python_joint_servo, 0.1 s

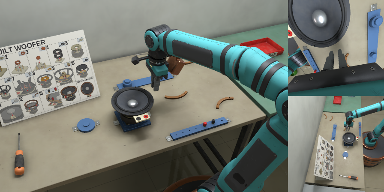R joints -23 -17 121 1 76 106, 441 164 129, -1 1 -100, 99 12 -1, 14. Camera -450 467 901, 72 -21 -66, -25 -97 3
arm.servo_j([-0.401, -0.295, 2.111, 0.014, 1.327, 1.847])
arm.gripper.move(0.014)

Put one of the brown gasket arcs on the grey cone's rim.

arm.servo_j([-0.250, -0.286, 2.153, 0.002, 1.270, 1.714])
arm.gripper.move(0.024)
